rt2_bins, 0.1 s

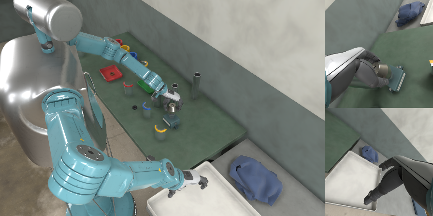R 345 -450 1135, 0 0 -100, 100 0 0, 96, tips 15 -12 123, 21 106 124, 4 106 125. L 519 79 964, 0 0 -100, -97 25 0, 47, tips 15 -14 124, 24 -76 125, 6 -76 125. Base. Camera 102 -810 1974, 26 65 -72, 93 -35 2

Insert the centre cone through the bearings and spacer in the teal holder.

0 128 128 128 128 128 128 0 128 128 128 128 128 128 128 128 128 128 128 127 128 128 128 170 128 128 128 128 128 128 128 128 128 128 128 128
